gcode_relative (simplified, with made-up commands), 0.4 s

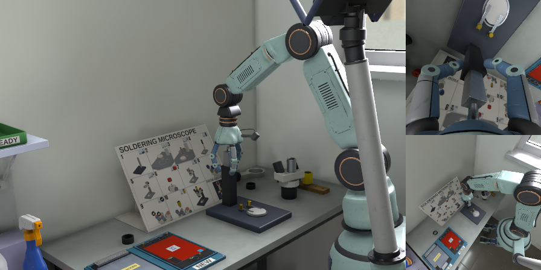R 401 -136 151, 1 2 -100, 39 92 2, 43, tips 0 -27 146, 26 16 147, -27 15 147. Base. Camera -146 1405 673, 37 -90 -24, -93 -37 -4

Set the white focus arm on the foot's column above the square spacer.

G91 G1 X0.0 Y0.0 Z0.0 A0.0 B0.0 C0.0 S67.9
M100 (thumb) 0.0 -6.9 0.5
M100 (index) 4.0 2.2 0.1
M100 (middle) -3.2 1.9 0.2
